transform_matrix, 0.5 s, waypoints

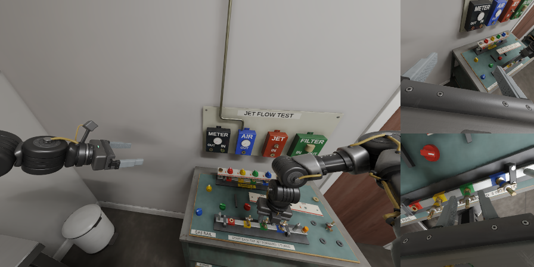R 368 -325 95, 0 0 -100, -37 -93 0, 41. L 535 181 387, 48 -73 -49, -83 -56 1, 110. Base. Camera 138 -12 712, 83 -11 -55, -14 -99 0
right matrix: 0.929 -0.371 -0.001 0.368 -0.371 -0.929 0.000 -0.325 -0.001 0.000 -1.000 0.095; gripper: 0.041
left matrix: 0.283 -0.828 0.484 0.535 -0.398 -0.561 -0.726 0.181 0.873 0.013 -0.488 0.387; gripper: 0.110
base: 0.000 0.000 0.000

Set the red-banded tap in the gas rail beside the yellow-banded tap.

right matrix: 0.926 -0.376 -0.002 0.368 -0.376 -0.926 0.000 -0.331 -0.002 0.000 -1.000 0.138
left matrix: 0.283 -0.828 0.484 0.535 -0.398 -0.560 -0.726 0.181 0.873 0.013 -0.488 0.387
